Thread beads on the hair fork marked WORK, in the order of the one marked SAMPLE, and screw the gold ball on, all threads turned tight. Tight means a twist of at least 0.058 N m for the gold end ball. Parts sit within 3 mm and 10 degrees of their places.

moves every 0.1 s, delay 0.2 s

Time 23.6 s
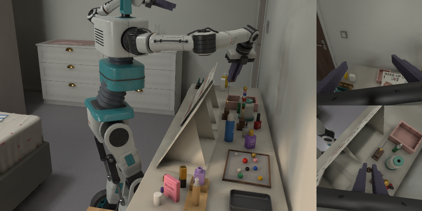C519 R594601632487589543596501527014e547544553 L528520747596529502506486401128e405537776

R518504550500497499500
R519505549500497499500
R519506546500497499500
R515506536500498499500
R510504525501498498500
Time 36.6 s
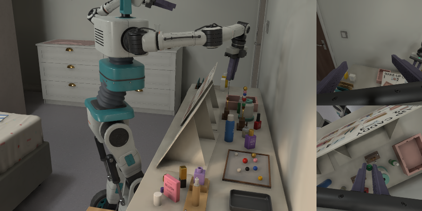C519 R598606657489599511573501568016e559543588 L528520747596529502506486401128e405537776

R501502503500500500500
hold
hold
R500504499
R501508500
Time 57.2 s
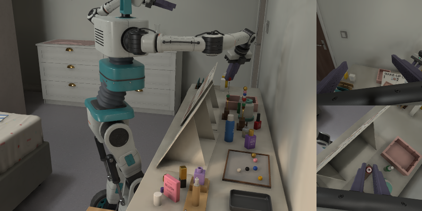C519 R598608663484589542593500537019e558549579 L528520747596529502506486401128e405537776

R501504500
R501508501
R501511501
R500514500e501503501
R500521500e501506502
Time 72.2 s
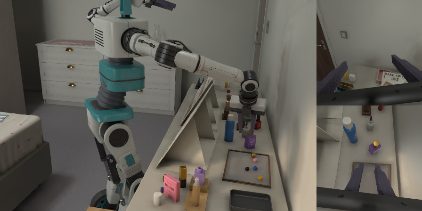C519 R594635546517590540592500461032e511551523 L528520747596529502506486401128e405537776

R507522455500508500500
R506524461500507500500e524512513
R505524474500505500500e523513515
R503520487
R501513495
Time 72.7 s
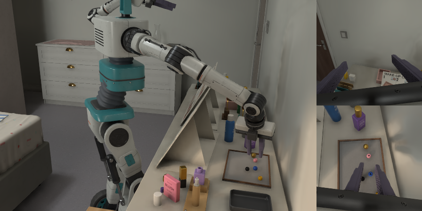C519 R597648522523589540586501449032e520556527 L528520747596529502506486401128e405537776

hold
hold
hold
R501508500
R501515501
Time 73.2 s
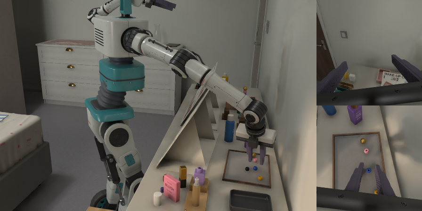C519 R597652520523589539586500448032e525560531 L528520747596529502506486401128e405537776

R500516501
R500514500
R500508500
hold
R500500500
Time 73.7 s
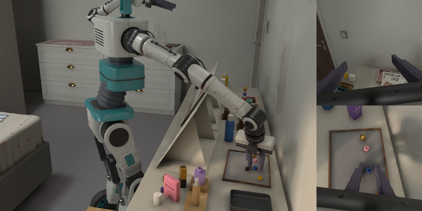C519 R597659520523589539586501448032e528565534 L528520747596529502506486401128e405537776

R500500500500500500468
hold
hold
hold
hold
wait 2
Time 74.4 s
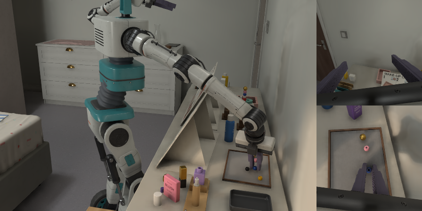C519 R597659520523589539586500448015e528565534 L528520747596529502506486401128e405537776

hold
R500489500
R500477502
R497468513500498500500
R495465527500496500500
R493469538501495500500
R491475546501493500500
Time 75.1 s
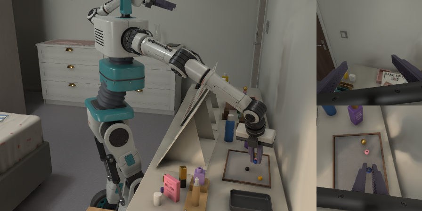C519 R597651523522589539586500449015e523557529 L528520747596529502506486401128e405537776

R491479549501493500500
R491480549501493500500
R491479549501493501500
R491479548501493501500
R492480548501493500500
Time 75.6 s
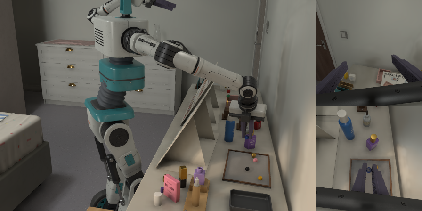C519 R592635549518589541592499461015e509550522 L528520747596529502506486401128e405537776

R493481548501493500500
R494482549500493501500
R495482550500493501500
R497483550501493500500
R498484550501493500500
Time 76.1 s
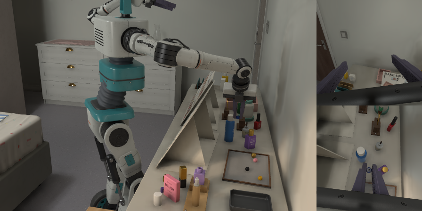C519 R589625574513589543596500471015e510550522 L528520747596529502506486401128e405537776

R500484550500493500500
R502485550500493500500
R502487550501493500500e530499519 Le501500500
R504487551501494500500
R506487551500494500500
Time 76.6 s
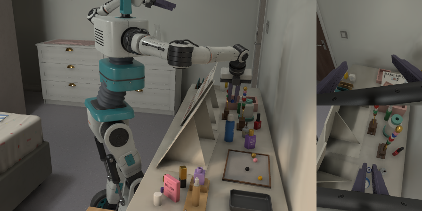C519 R589616602507589544599500485015e523552529 L528520747596529502506486401128e405537776

R506490550500493500500
R508490550501493499500
R509490550501494499500
R509490551500494500500
R509491551500494500500e527495542
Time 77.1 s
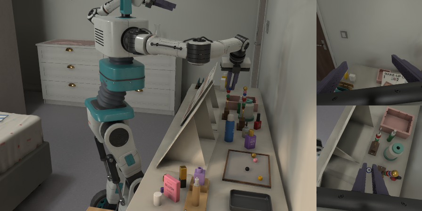C519 R592610630501589545600500498015e541551544 L528520747596529502506486401128e405537776

R508492549500494499500e521495542
R508494545501494499500e516496539
R505501533
R503508521500499499500
R501507510
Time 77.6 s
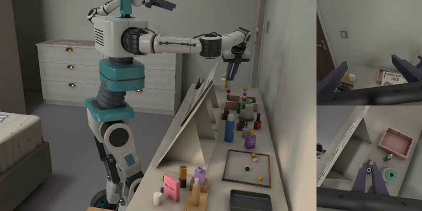C519 R598605657495589545599501510015e555550568 L528520747596529502506486401128e405537776

R500502502501500500500
hold
hold
R501504501
R501509501
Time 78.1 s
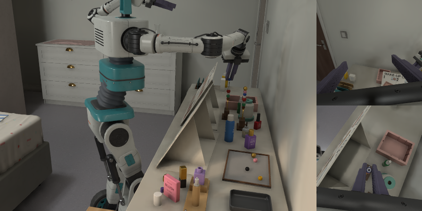C519 R598607663495589546599500511015e556550572 L528520747596529502506486401128e405537776

R500512500
R500513500
R500516500
R500517500499500500500
R500511500
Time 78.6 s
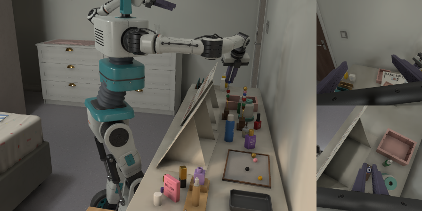C519 R598612663495589546599500511015e556552572 L528520747596529502506486401128e405537776

hold
hold
hold
R500500500500500500516
hold
hold
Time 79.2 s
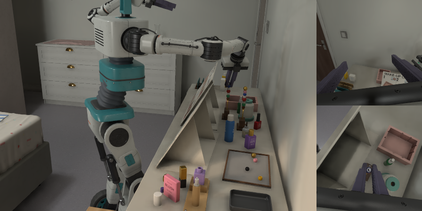C519 R598617663495589545599500511015e556554573 L528520747596529502506486401128e405537776

hold
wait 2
R500493500
R500482499
R499475490500501500500
R496475473500504500500
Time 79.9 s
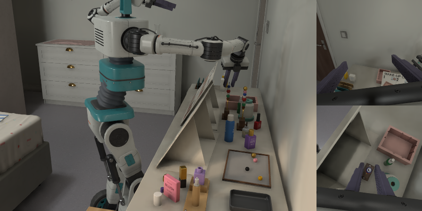C519 R598616663495589545599500511031e556554573 L528520747596529502506486401128e405537776

R494479459500507500500
R492486451500508500500
R492491448500508501500
R492493448500508501500
R493495448500509501500
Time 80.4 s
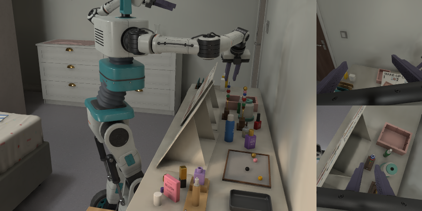C519 R595604643500589545600499500031e547549552 L528520747596529502506486401128e405537776

R494498447500510500500
R496503447500510501500
R499508447500509501500
R501512448500509501500
R502516449499509500500
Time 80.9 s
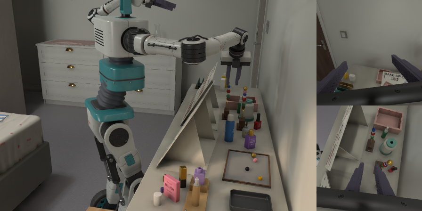C519 R592603617508589545599500483031e532550536 L528520747596529502506486401128e405537776

R503519450499508500500
R505521451500508500500
R506524452500508500500
R507527453499508500500
R508528454499508500500
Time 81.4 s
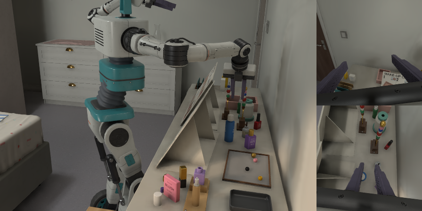C519 R593613586516589543594500466031e514550524 L528520747596529502506486401128e405537776

R509529456500508500500
R509530456500508500500
R509530456499508500500
R509529456499509500500
R509530456500509500500
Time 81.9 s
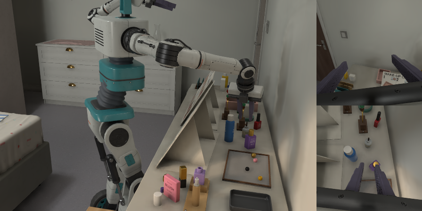C519 R598629561522589540588501452031e511550523 L528520747596529502506486401128e405537776

R508531458500508500503
R508531462499508499500
R506529472499506499500
R503526485499503500500
R501518494
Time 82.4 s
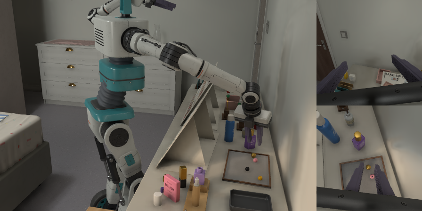C519 R602646538528589537579501439032e517554526 L528520747596529502506486401128e405537776

R501508498
hold
hold
hold
hold
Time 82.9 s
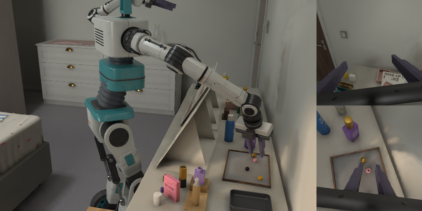C519 R602652536528589536578500438034e520556527 L528520747596529502506486401128e405537776

hold
R500507500
R500514500
R500517501
R500514500
R500508500
hold
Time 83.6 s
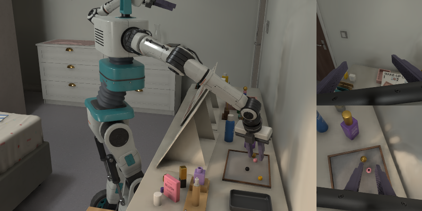C519 R602657536528589536578500438034e522558529 L528520747596529502506486401128e405537776

hold
R500500500500500500466
hold
hold
hold
hold
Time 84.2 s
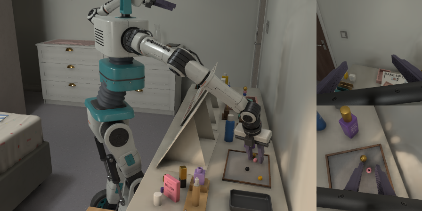C519 R602659536528589535578500438034e523559529 L528520747596529502506486401128e405537776

hold
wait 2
R500488501
R500475503
R500465511
R499460523
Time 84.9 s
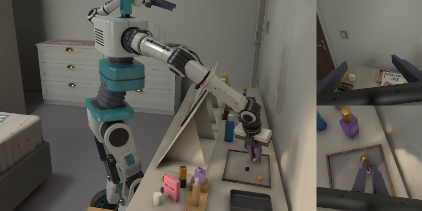C519 R602657536528589535578500438015e522558528 L528520747596529502506486401128e405537776

R499461533
R498465539
R498467542
R499468543
R499468543
